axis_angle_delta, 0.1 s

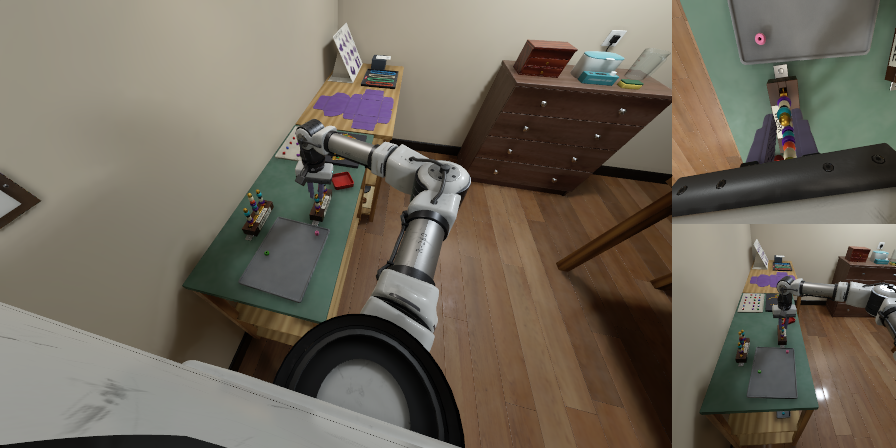R 769 227 112, 0 0 -100, -11 99 0, 21. Base. Camera 243 19 661, 60 16 -79, 25 -97 0

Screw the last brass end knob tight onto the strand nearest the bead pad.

position: 0.0 0.0 0.0; rotation: -0.21 0.03 -0.98 0.2; gripper: 0.0
base: 0.0 0.0 0.0
